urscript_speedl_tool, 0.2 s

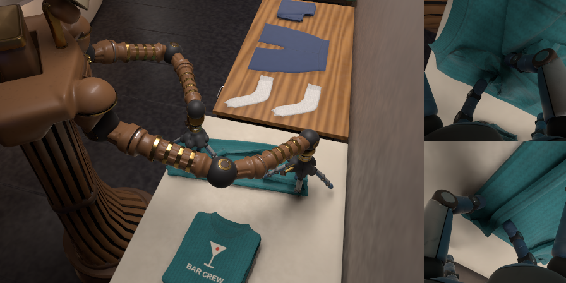R 384 1301 1003, 0 100 0, 20 0 98, 50, tips 0 -35 179, 145 0 158, 0 35 179, -146 0 157. L -87 1294 1136, -7 99 -16, 40 17 90, 51, tips 0 35 179, 146 0 158, 0 -35 179, -146 0 157. Base. Camera 2131, 0 72 70, 100 0 0

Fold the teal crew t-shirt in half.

speedl(in_tool([0.000, 0.000, 0.000, 0.00, 0.00, 0.00]), a=5) # right
rq_move(190) # right
set_thumb([0.000, 0.000, 0.000]) # right
set_index([0.004, 0.000, -0.006]) # right
set_middle([0.000, 0.000, 0.000]) # right
set_ring([0.000, 0.000, 0.000]) # right
speedl(in_tool([0.000, 0.000, 0.000, 0.00, 0.00, 0.00]), a=5) # left
rq_move(189) # left
set_thumb([0.000, 0.000, 0.000]) # left
set_index([0.000, 0.000, 0.000]) # left
set_middle([0.000, 0.000, 0.000]) # left
set_ring([0.000, 0.000, 0.000]) # left
set_base([0.000, 0.000, 0.00])
